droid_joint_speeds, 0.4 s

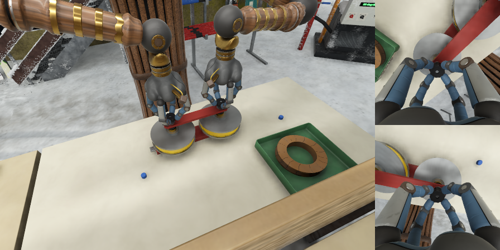R joints 38 97 -111 124 84 -69 -152, 531 -102 159, 0 0 -100, -53 -85 0, 35, tips 0 -27 178, 27 1 177, 0 27 178, -27 0 177. L joints 44 68 -93 124 70 -100 163, 531 107 158, 0 0 -100, -9 -100 0, 34, tips 0 26 178, 27 0 178, 0 -28 178, -27 0 178. Torso joints 430. Base. Camera 1024 -192 627, -66 21 -73, 36 93 -6

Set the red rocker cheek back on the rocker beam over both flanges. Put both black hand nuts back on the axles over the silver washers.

[-0.01, -0.03, -0.03, -0.01, -0.04, 0.01, 0.01, 0.90, 0.000, 0.000, 0.000, 0.000, 0.000, 0.000, 0.000, 0.000, 0.000, 0.000, 0.000, 0.000, 0.01, -0.02, -0.03, -0.02, -0.04, 0.02, -0.02, 0.90, 0.000, 0.000, 0.000, 0.000, 0.000, 0.000, 0.000, 0.000, 0.000, 0.000, 0.000, 0.000, 0.000, 0.000, 0.000, 0.000]
